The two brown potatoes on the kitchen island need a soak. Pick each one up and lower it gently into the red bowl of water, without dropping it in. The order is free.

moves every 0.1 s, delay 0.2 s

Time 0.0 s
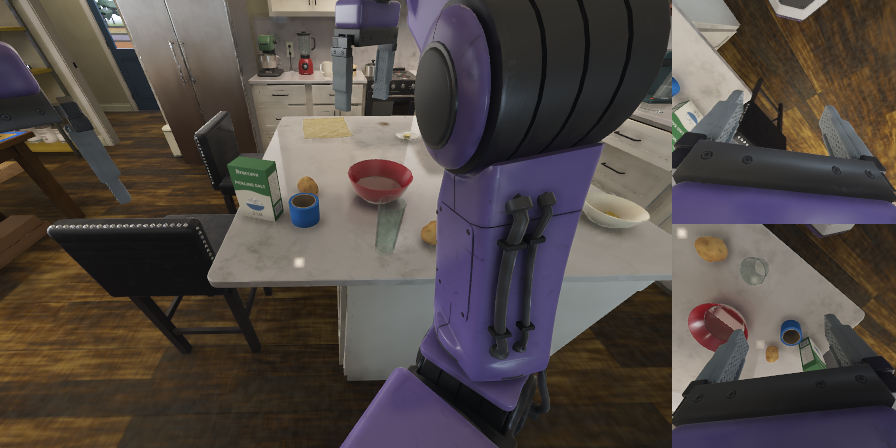C540 R510527364500600500432500427094e524506288 L432535292500600500431500427094e432513215

hold
R503504501500501500500
R509510503499503501500
R520520508497507502500
R530529513495511503500
R539537517494516503500
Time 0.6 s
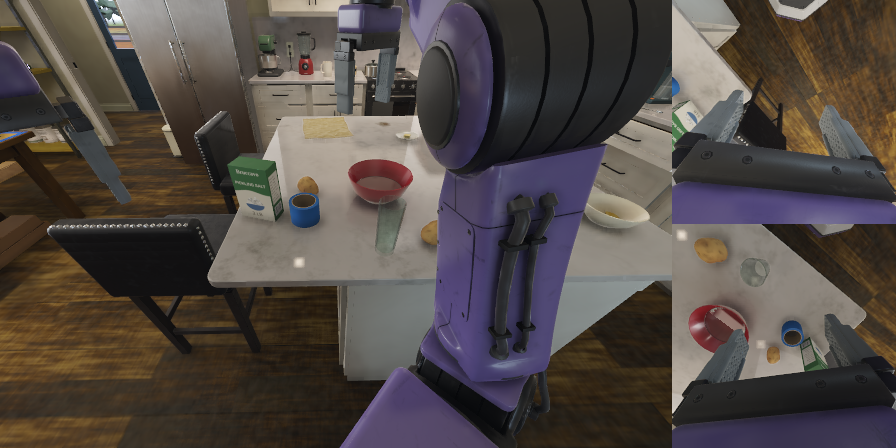C540 R512529365500600499430499428094e524505288 L432535292500600500431500427094e432513215

R543541519492520504500
R545542519491523504500
R545542519489526503500
R545541519488527502500
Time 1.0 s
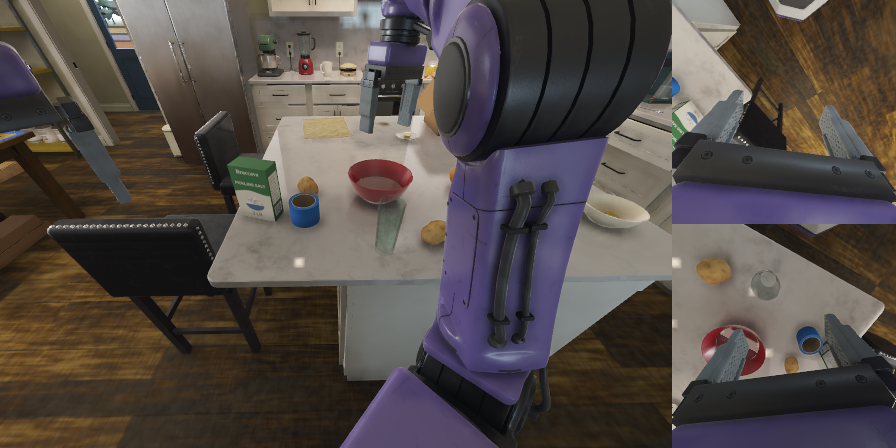C540 R524541370494600492418491444094e528506292 L432535292500600500431500427094e432513215

R545541519487528502500
R545541519486529502500
R545542518485529501500
R544543517484529499500
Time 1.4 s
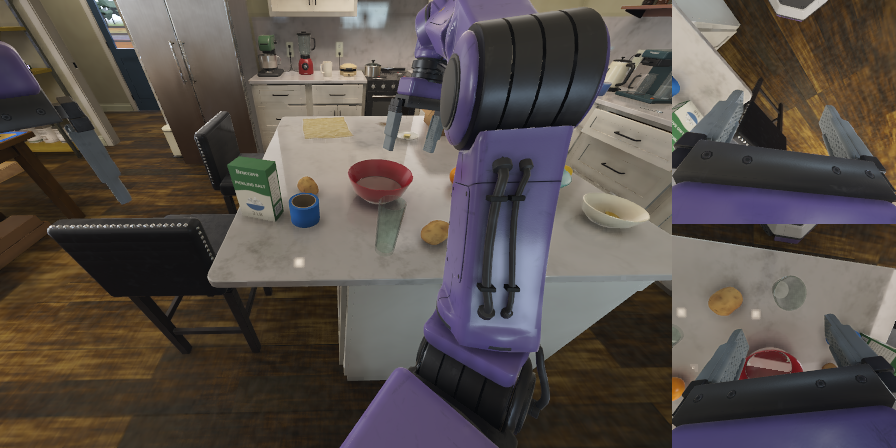C540 R540556377486597480405482475094e533509303 L432535292500600501431500427094e432513215

R544543517483528498500
R543544516483527498500
R542545516483526497500
R540547514484524496500
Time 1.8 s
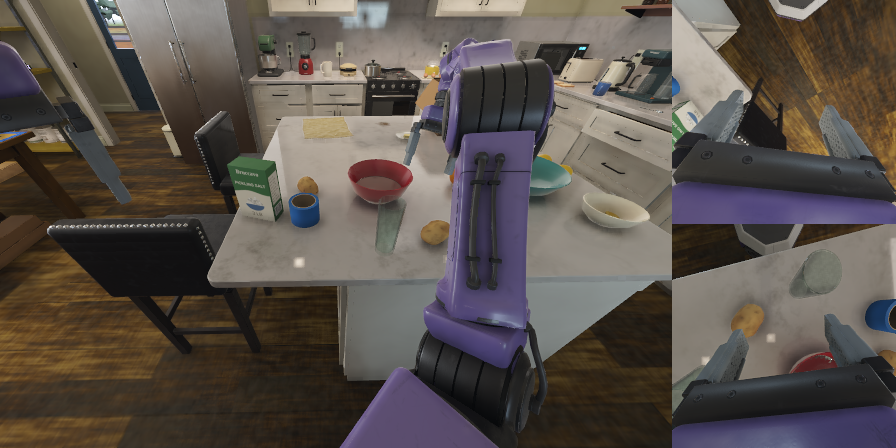C540 R555570383478592468403481512094e541518319 L432535292500600501431500427094e432513215

R538549512484522496500
R534552508486519496500
R528554503487517496500e527547520
R518548498490513497500e519532510
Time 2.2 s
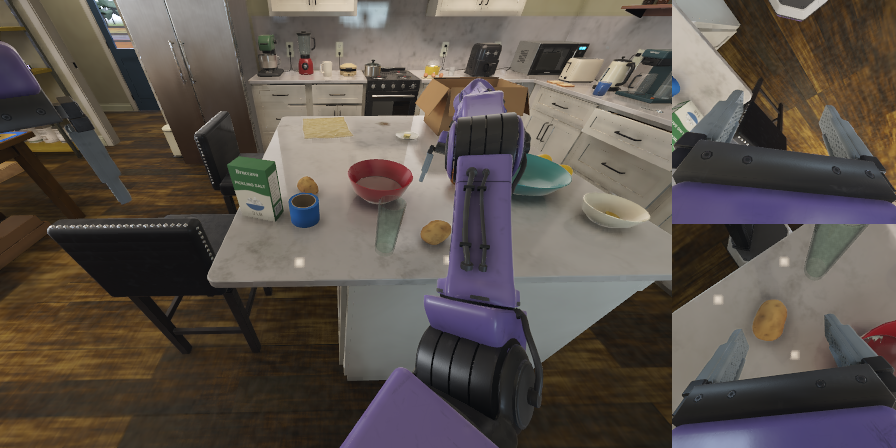C540 R568587388471585457410490542094e551535332 L432535292500600501431500427094e432513215

R508538493493510498500e512514503
R501523493e505501499
R498511495e502497498
Re500497499
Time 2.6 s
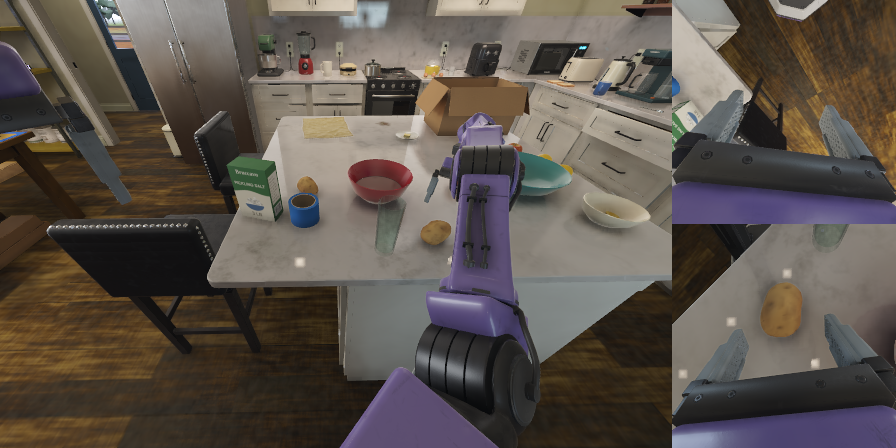C540 R574603387466581452417499556094e558548337 L432535292500600500431500427094e431513215

R499500500500500499500
hold
hold
R500500499
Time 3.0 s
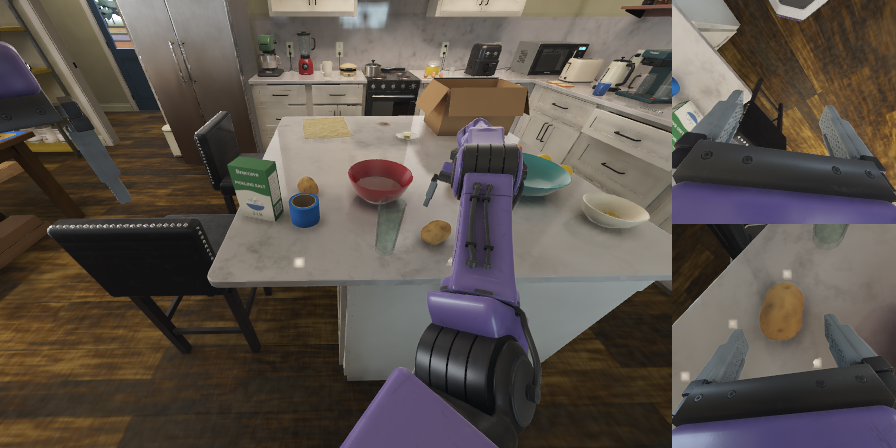C540 R574604386466581452418500557094e559547337 L432535292500600500431500427094e432513215

R498505496500502500500
R497511492500503500500
R494519487500504500500
R491524484
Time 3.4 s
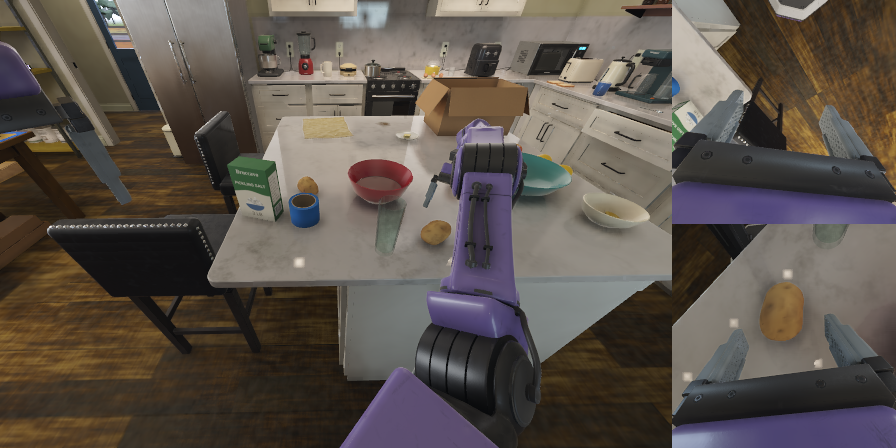C540 R574605386466581452419500558094e558546337 L432535292500600500431500427094e432513215

R490525484
R490523486501501500500
R492518489
R493514491
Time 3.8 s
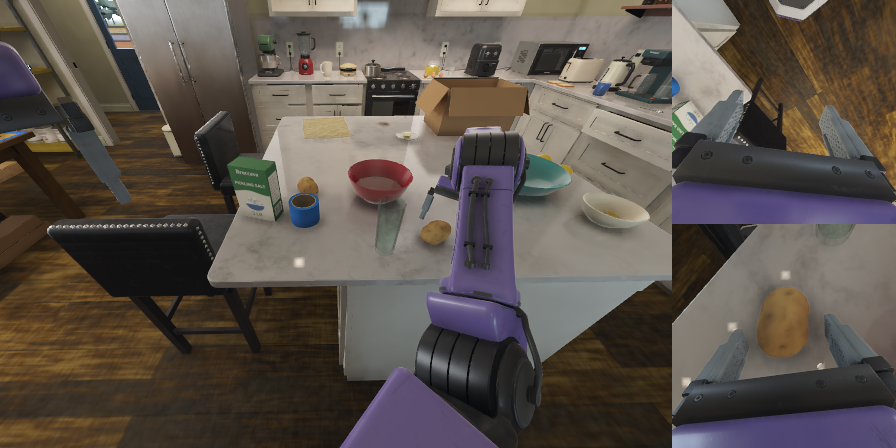C540 R571613381465581453420501560094e556542336 L432535292500600500431500427094e432513215

R496509494
hold
hold
hold
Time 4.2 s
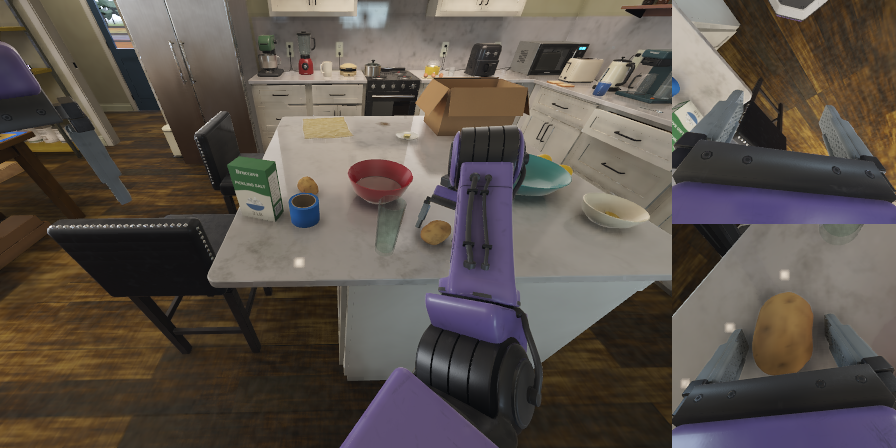C540 R569618378464581454421500561094e554539335 L432535292500600500431500427094e432513215

R500499500500500500496
hold
R500499500500500500496
R500500500
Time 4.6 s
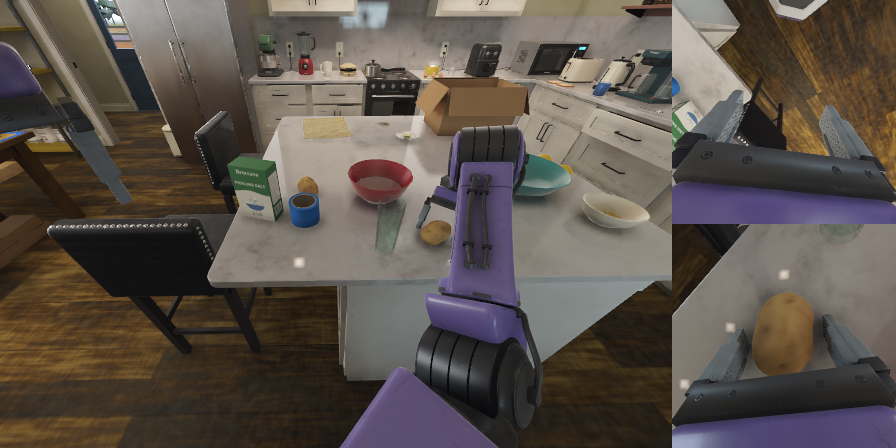C540 R569618378464581454421500561090e554539335 L432535292500600500431500427094e432513215

R500500500500500500496
hold
R500500500500500500496
hold
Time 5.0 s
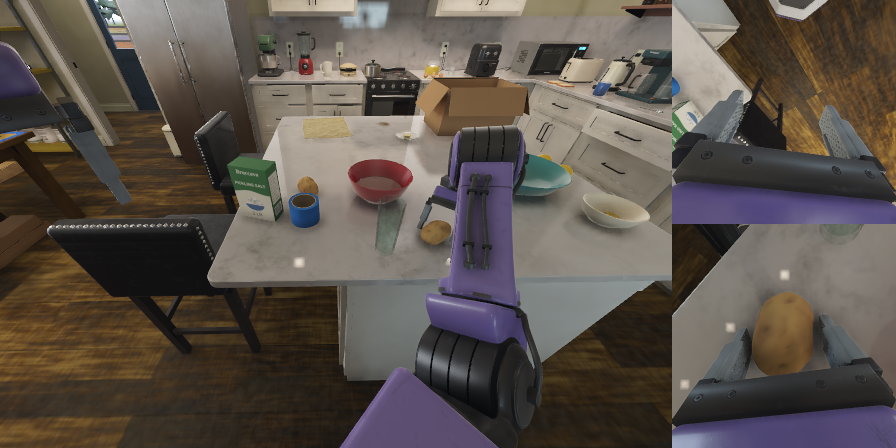C540 R569618378464581454421500561082e554539335 L432535292500600500431500427094e432513215

R500500500500500500496
hold
R500500499500500500496
hold
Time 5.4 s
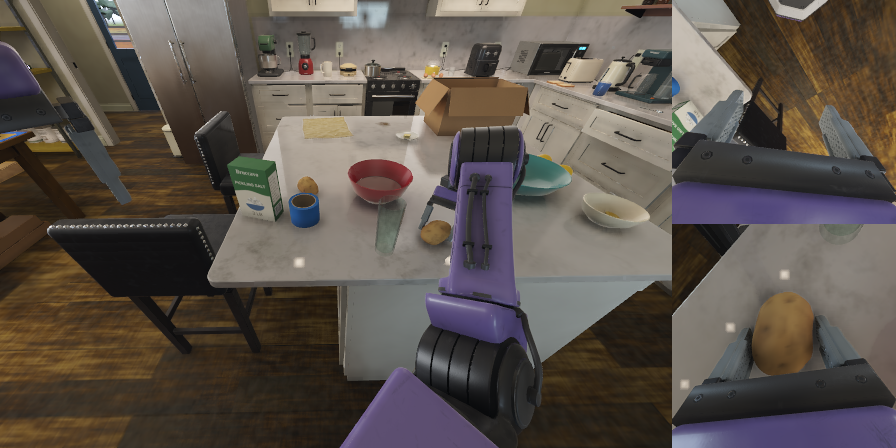C540 R569618378464581454421500561074e554539335 L432535292500600500431500427094e432513215

R500499500500500500496
R500499500
R500500500500500500496
hold
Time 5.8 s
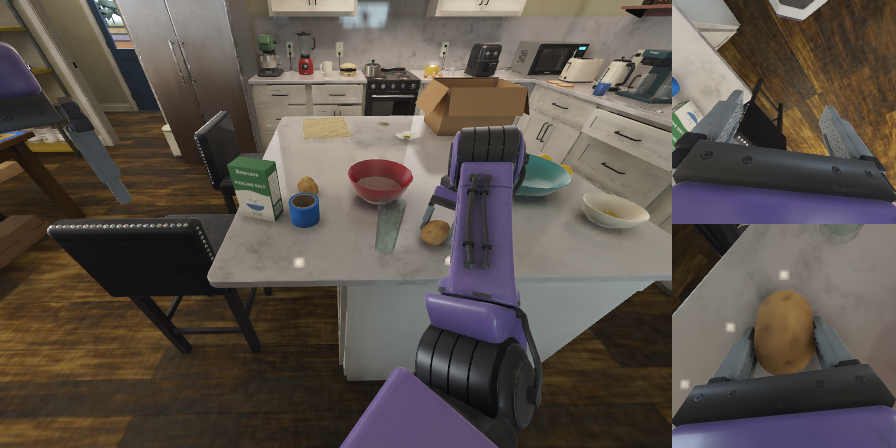C540 R569618378464581454421500561066e554539335 L432535292500600500431500427094e432513215

R500500499500500500496
R500500499500500500505
hold
hold
R500491500
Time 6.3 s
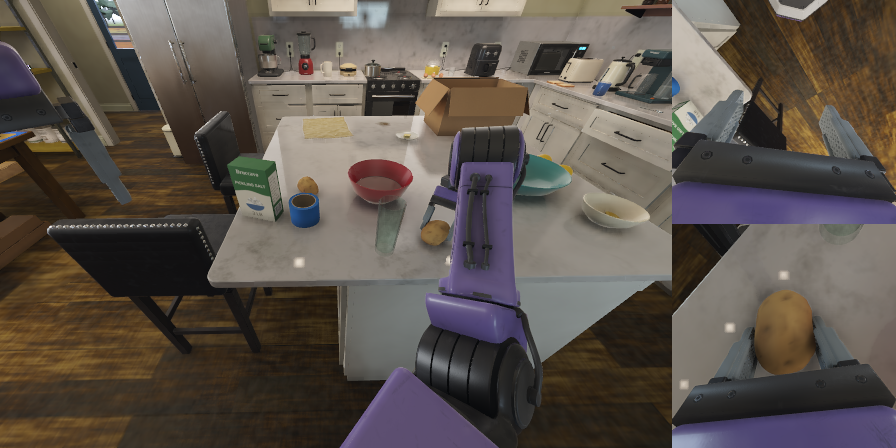C540 R569618378464581454421500561065e554539335 L432535292500600500431500427094e432513215

R499481501501498501500
R496468505508490504500
R493459509515481507500
R489458513521473510500
R487461516523469510500
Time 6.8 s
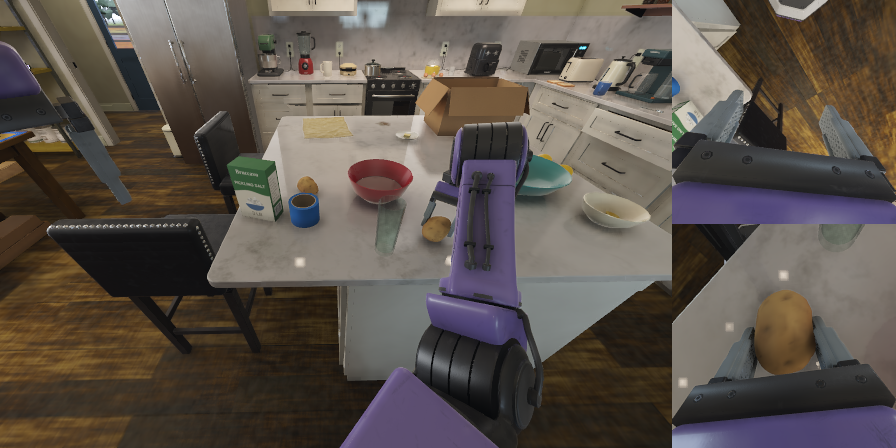C540 R569613378465582454419497558065e554537333 L432535292500600500431500427094e432513215

R485468518523467509500
R485472520523467508500
R485475520522466507500
R485477520522466506500
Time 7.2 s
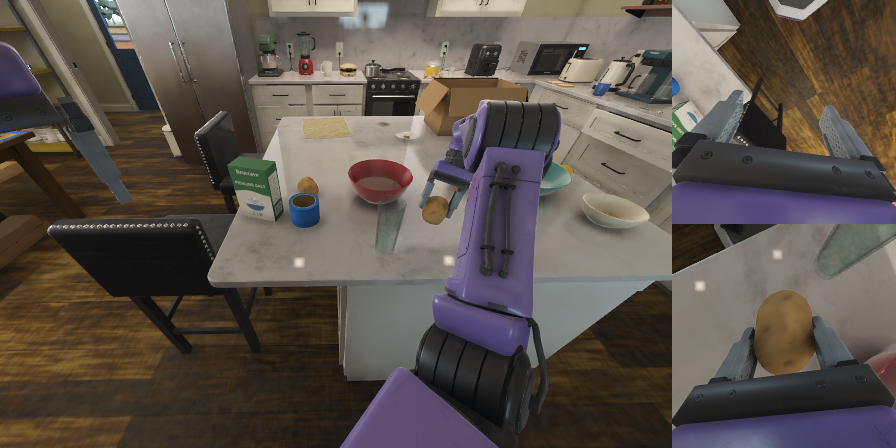C540 R565600384469588465406476524065e555529327 L432535292500600500431500427094e432513215

R485480519522465505500
R485482519522465504500
R485484519521465502500
R486484520520464501500
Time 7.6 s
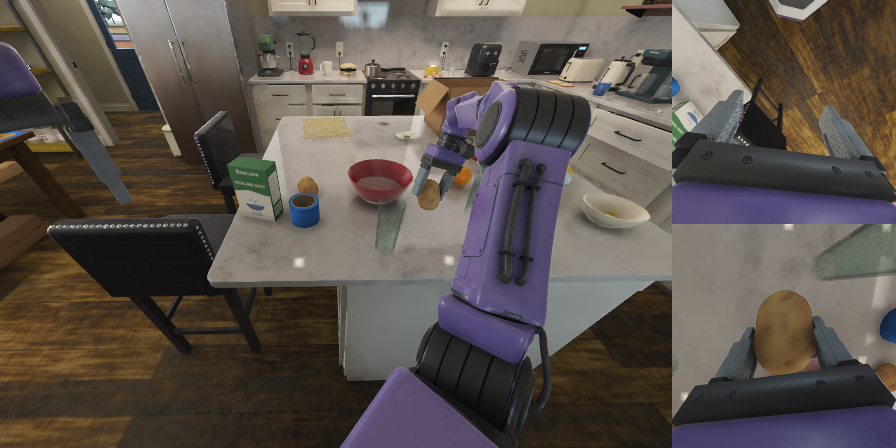C540 R560592390474594478408469478065e556525322 L432535292500600500431500427094e432513215

R486485520520464500500
R486487520519464499500e500496495
R485489519519464497500e497495495
R485490520519463495500e494495496
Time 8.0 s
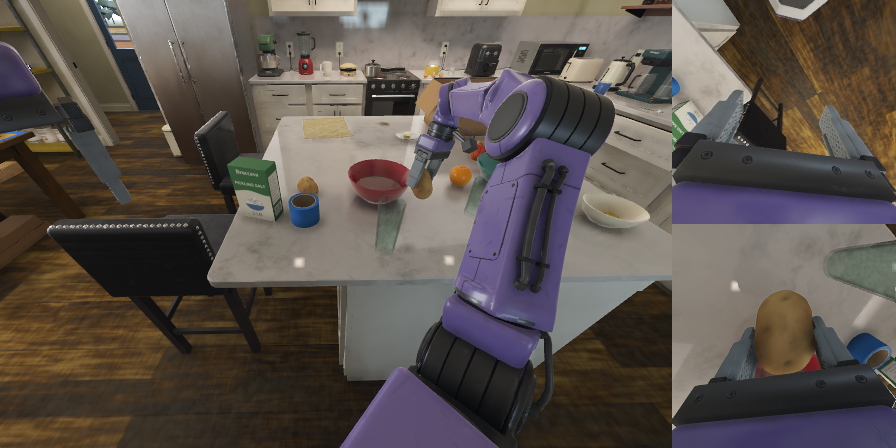C540 R555587397479597491428478435065e558523319 L432535292500600500431500427094e432513215

R485490520518463494500e495495496
R485491520518463493500e496496498
R485493520517464492500e497498499
R484495521517464491500e498499500
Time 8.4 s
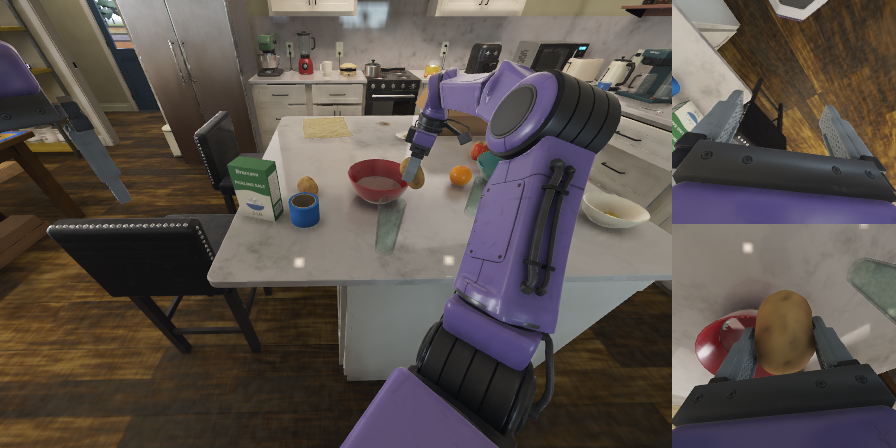C540 R550584404484599505463499407065e557521318 L432535292500600500432500427094e432513215

R484495522516464489500
R483497523515464488500
R483498523515464486500
R482500525515464486500
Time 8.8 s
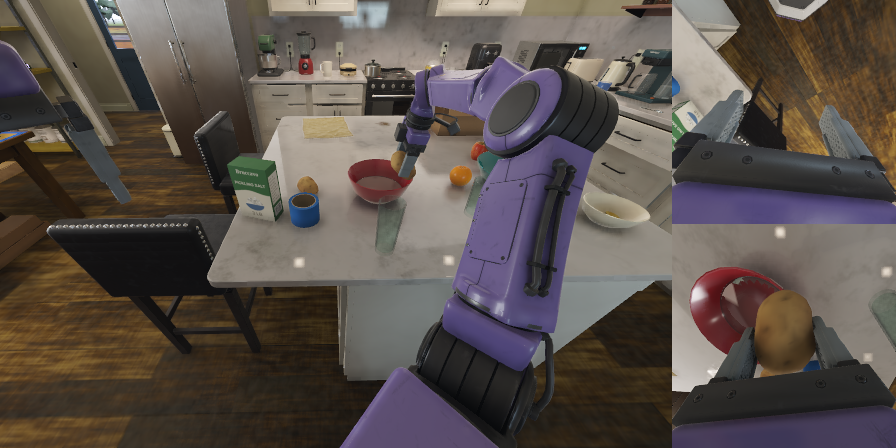C540 R544582412489598519507519402065e556521318 L432535292500600500431500427094e432513215

R481503526514464484500
R481506527514465483500
R481512528513466482500
R482518527512469482500
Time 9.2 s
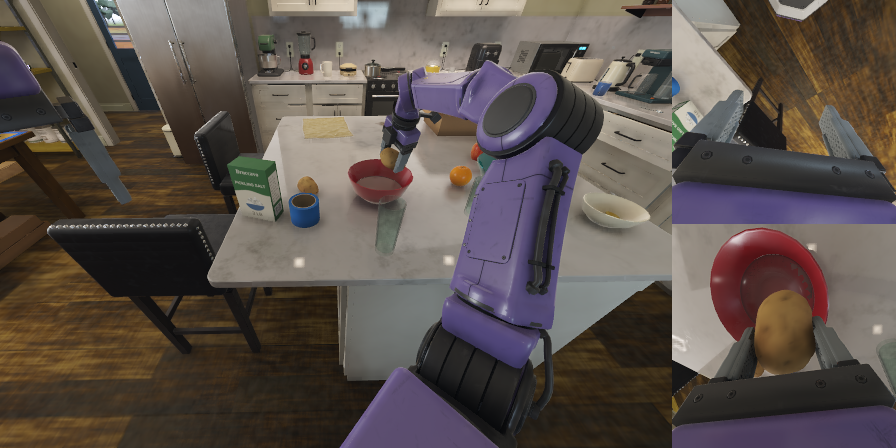C540 R538582420495595532551530419065e555522320 L432535292500600500431500427094e432513215

R487521522509475485500e491509512
R492520515507481488500
R497514507
R499507502502495497500
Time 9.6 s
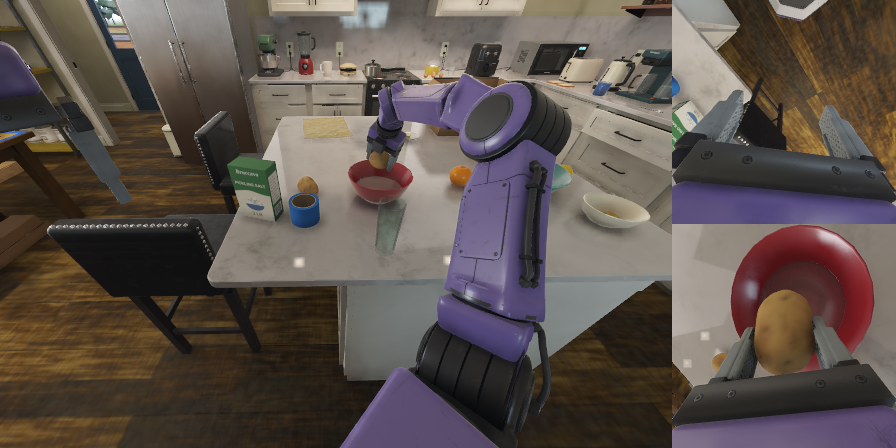C540 R532587429500590544582525449065e552526325 L432535292500600500431500427094e432513215

hold
hold
hold
R500507499
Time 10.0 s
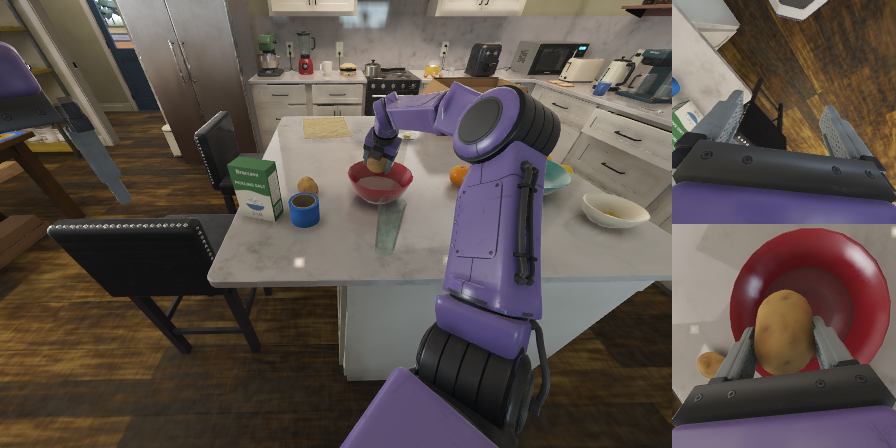C540 R531591432500588547588522458065e551527326 L432535292500600500431500427094e432513215

R499516499501500501500
R499525499502500501500
R499530501
R499532502
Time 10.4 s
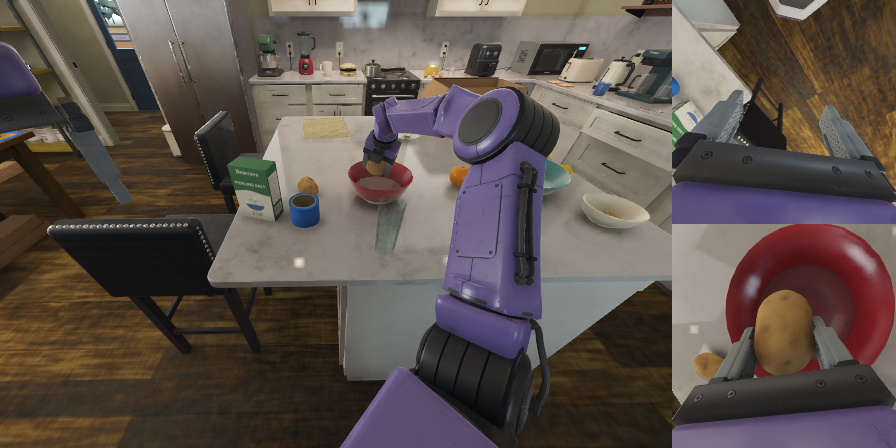C540 R531595431500588547588522458065e552527326 L432535292500600500431500427094e432513215

R499532504
R499527504
R500521504
R500517503
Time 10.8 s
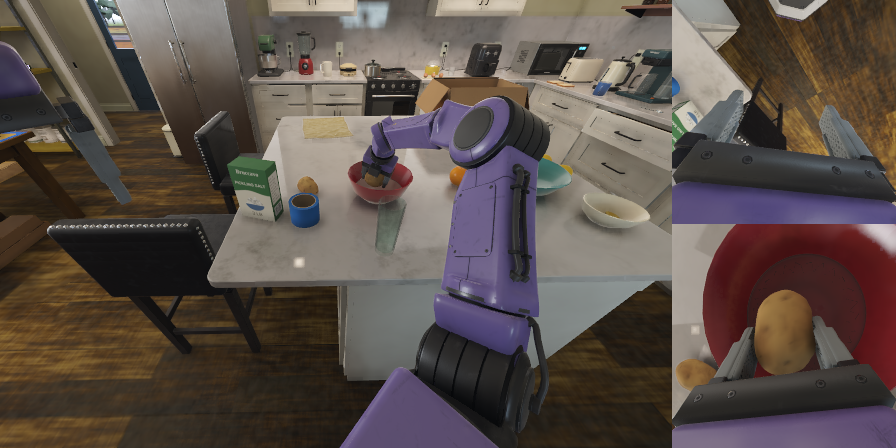C540 R531606432500588548588523458065e552530329 L432535292500600500431500427094e432513215

R500515502
R500513502e496505505
R500512502
R500508501
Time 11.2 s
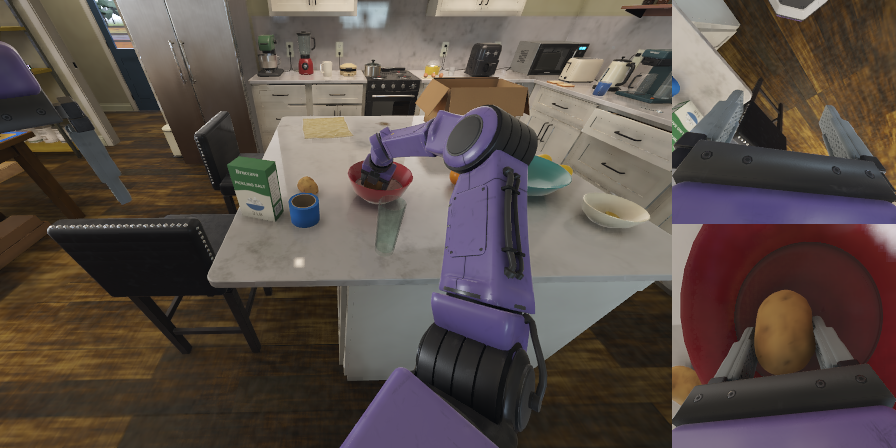C540 R531612434500588548588523458065e552533331 L432535292500600500431500427094e432513215

R500504500
hold
hold
hold
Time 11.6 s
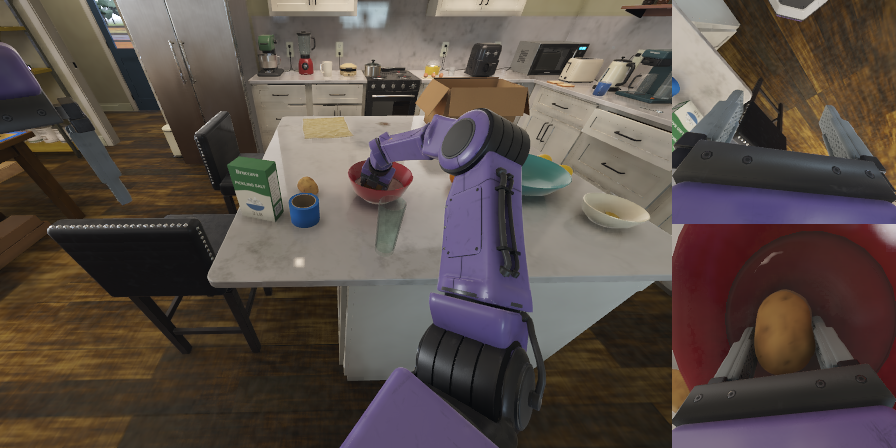C540 R531615434500587548588523459065e551535333 L432535292500600500431500427094e432513215

R500500500500500500513
hold
hold
hold
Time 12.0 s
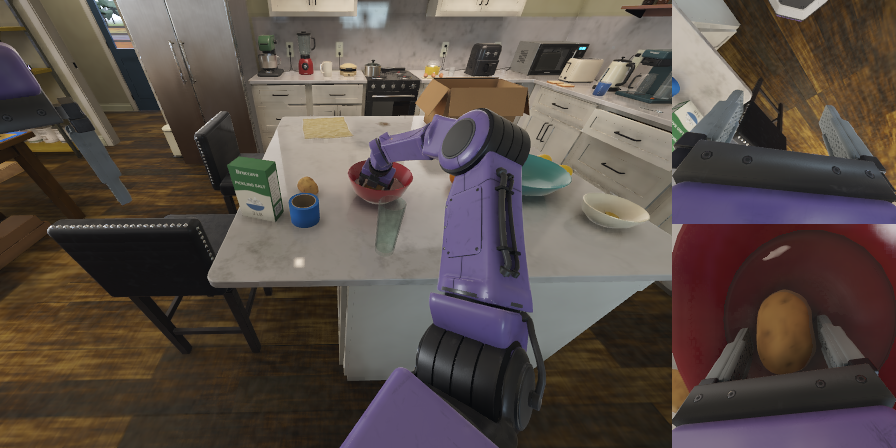C540 R531615434500587548588523459078e551535333 L432535292500600500431500427094e432513215

hold
hold
hold
hold
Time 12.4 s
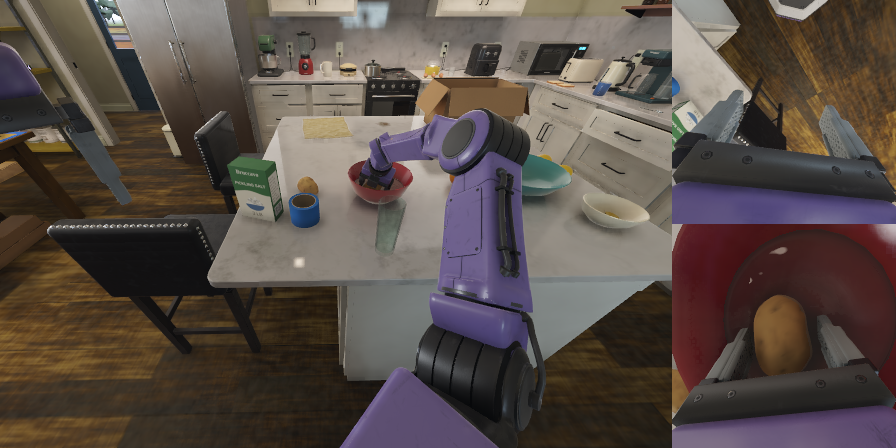C540 R531615434500587548588523459078e551535333 L432535292500600500431500427094e432513215

hold
hold
hold
R501493498
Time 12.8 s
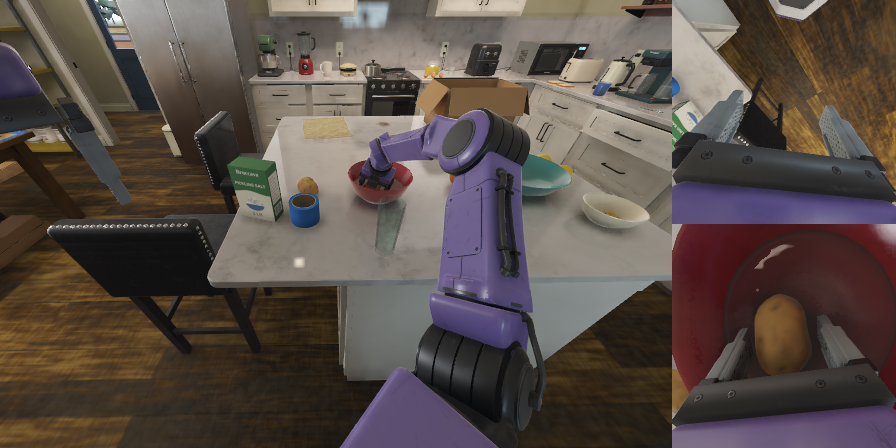C540 R531615434500587548588523459078e551535333 L432535292500600500431500427094e432513215

R501485495
R503474492
R503465489500501501500
R501455486500505504500
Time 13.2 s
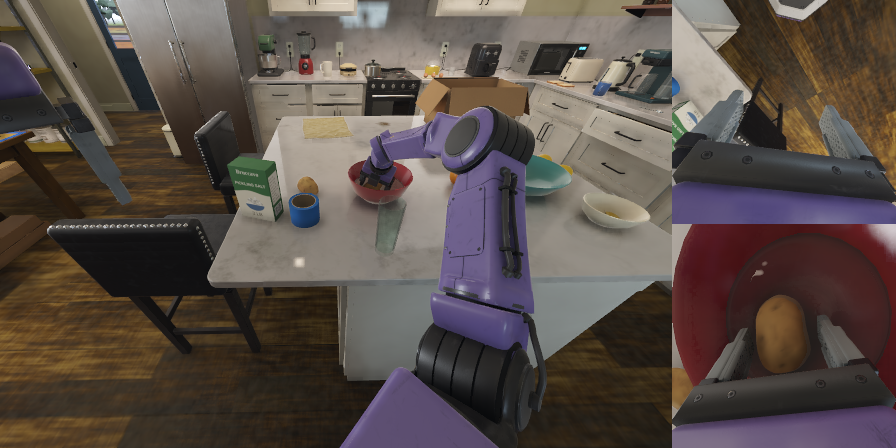C540 R531613433500587548588523458078e551534332 L432535292500600500431500427094e432513215

R496448485500509508500
R483448487499517514500e496479480
R471453490498524520500e488483486
R461463495497529524500
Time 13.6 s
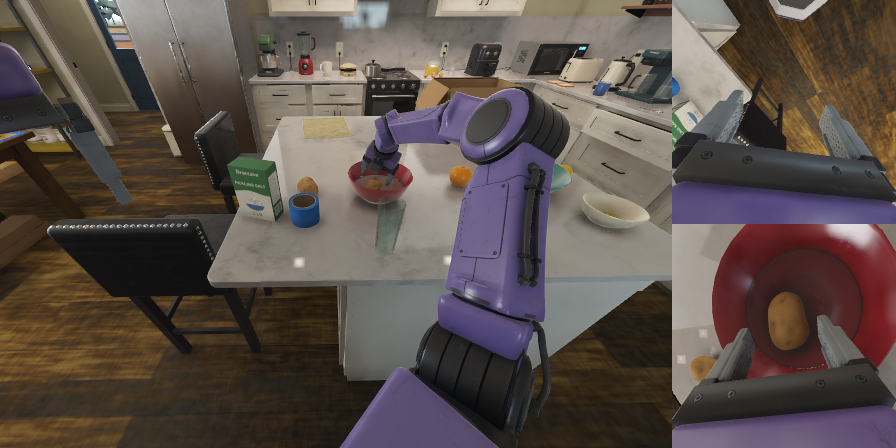C540 R531597429498587549584529453078e554527325 L432535292500600500431500427094e432513215

R459473498496530525500
R461482500495530525500
R463487501494530526500
R464493502494530526500
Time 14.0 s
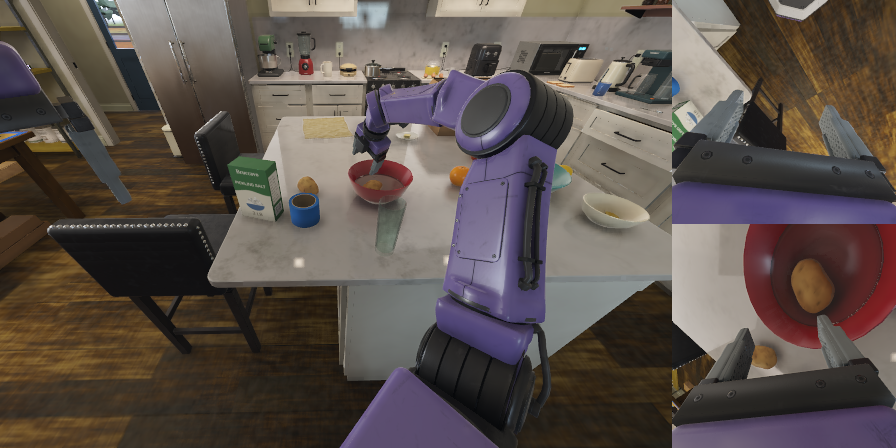C540 R519585427490587548553545428078e549522322 L432535292500600500431500427094e432513215

R465497502493530525500e494506508
R465503502492530525500e499509510
R466507503492530525500e502512512
R466513504491530525500e501515514
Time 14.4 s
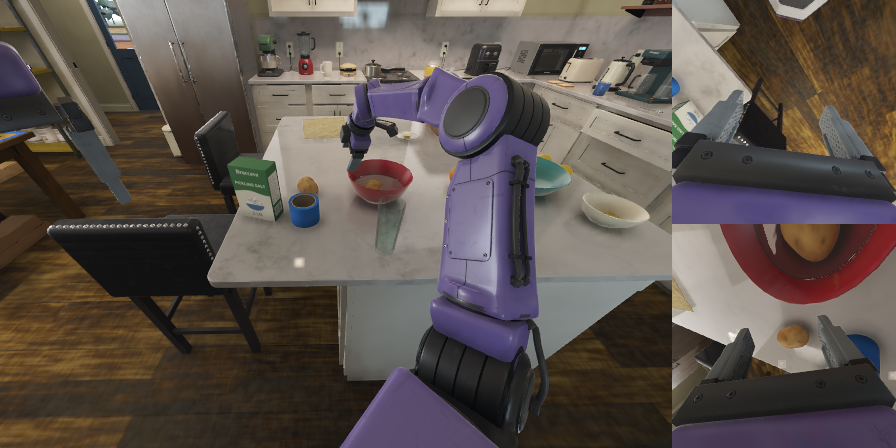C540 R506582428481587546509549413078e545523323 L432535292500600500431500427094e432513215

R466518505490530525500e499516515
R465523506489530525500e497519517
R464529506489529525500e496521518
R463534508488528524500e492526520
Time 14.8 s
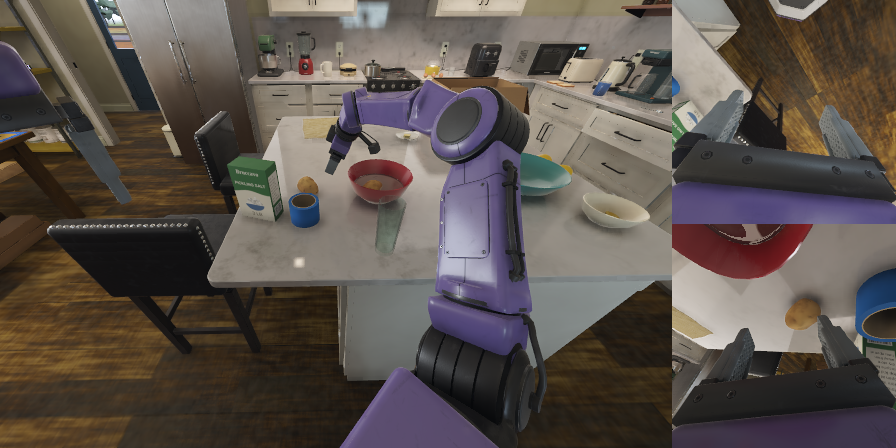C540 R494587429472585545465535413078e544527328 L432535292500600500431500427094e432513215

R465537510489526522500
R472533511491520517500
R481527509493514512500
R490515506496507507500
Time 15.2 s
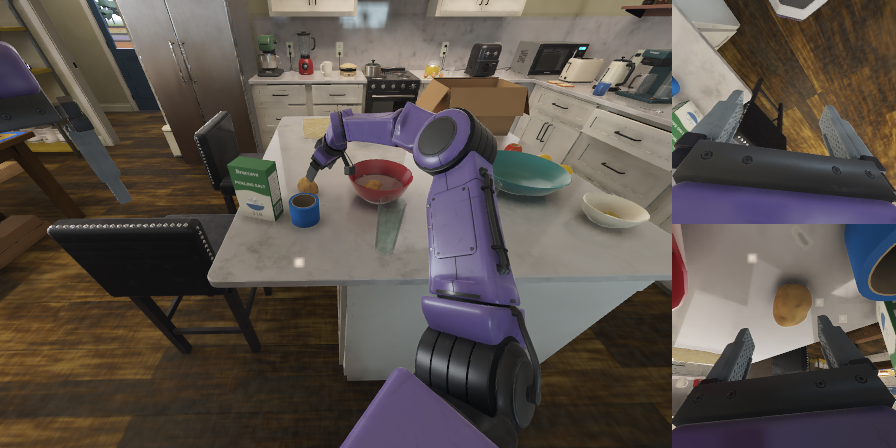C540 R482598432464582544432509427078e541535334 L432535292500600501431500427094e432513215

R496507502
hold
hold
hold
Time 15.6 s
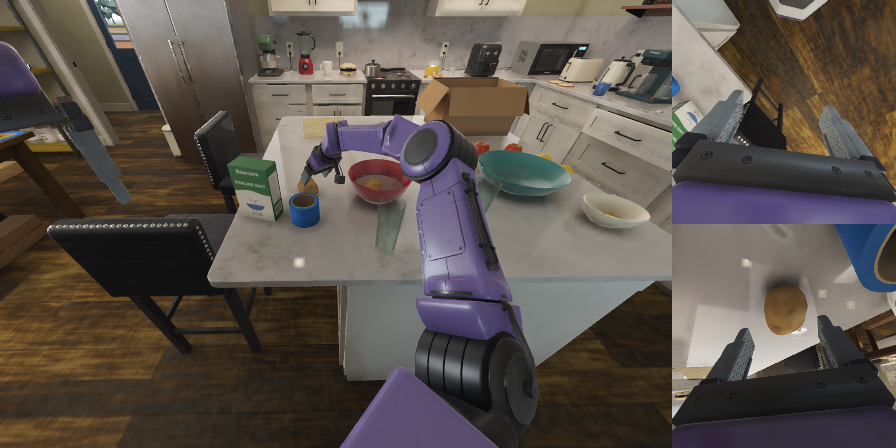C540 R478604434461581543425500434078e538540338 L432535292500600500431500427094e432513215

R497505503501500500512
R494511506
R490520510
R488524513e487526513
